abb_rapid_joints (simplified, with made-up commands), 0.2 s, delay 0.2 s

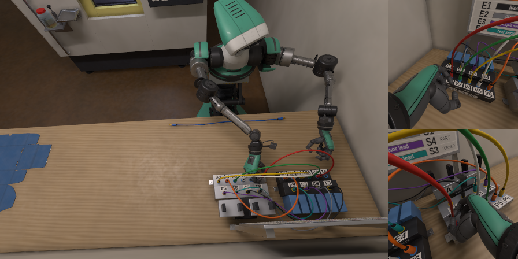R joints 116 -1 -112 48 -118 51 -51, 793 54 77, 51 50 -70, 70 -71 0, 0, tips 18 37 105, 19 53 107, 7 46 62, -10 43 55, -22 42 51. L joints 119 64 -97 90 73 -48 84, 698 305 120, 38 -52 -76, -81 -59 0, 12, tips 17 -28 107, 17 -66 108, 7 -44 74, -10 -40 66, -21 -39 60. Torso joints 156. Base. Camera 966 -238 1003, -45 -3 -89, 3 100 -5
T_ROB_R: MoveAbsJ [115.8,-1.3,-111.7,47.7,-117.9,51.0,-50.9], v10, fine, tool0;
T_ROB_R: g_MoveTo 0.0;
T_ROB_R: Set_thumb [18.4,37.2,105.3];
T_ROB_R: Set_index [19.1,52.9,106.8];
T_ROB_R: Set_middle [6.8,45.6,62.3];
T_ROB_R: Set_ring [-10.0,42.9,55.3];
T_ROB_R: Set_little [-21.8,41.8,50.6];
T_ROB_L: MoveAbsJ [118.8,63.7,-97.5,89.8,73.4,-48.0,83.9], v10, fine, tool0;
T_ROB_L: g_MoveTo 11.6;
T_ROB_L: Set_thumb [17.1,-28.1,106.5];
T_ROB_L: Set_index [17.4,-65.6,107.9];
T_ROB_L: Set_middle [6.5,-43.7,74.4];
T_ROB_L: Set_ring [-9.8,-40.0,66.2];
T_ROB_L: Set_little [-21.4,-38.9,59.6];
Set_torso [155.9];
Set_base [0.0,0.0,0.0];

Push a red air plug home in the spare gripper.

T_ROB_R: MoveAbsJ [116.6,-1.0,-111.4,48.4,-117.2,51.8,-51.5], v20, fine, tool0;
T_ROB_R: Set_thumb [19.3,46.2,100.2];
T_ROB_R: Set_index [20.6,46.8,101.6];
T_ROB_R: Set_middle [6.8,44.6,66.8];
T_ROB_R: Set_ring [-10.0,41.9,58.4];
T_ROB_R: Set_little [-21.3,40.3,53.6];
T_ROB_L: MoveAbsJ [123.9,65.0,-100.1,89.8,76.9,-53.2,73.1], v150, fine, tool0;
T_ROB_L: g_MoveTo 6.2;
T_ROB_L: Set_thumb [17.1,-32.1,106.5];
T_ROB_L: Set_index [17.4,-61.6,107.9];
T_ROB_L: Set_middle [6.5,-43.7,74.6];
T_ROB_L: Set_ring [-9.9,-40.3,65.4];
T_ROB_L: Set_little [-20.8,-38.8,59.2];
Set_torso [153.5];
Set_base [0.1,0.0,0.0];
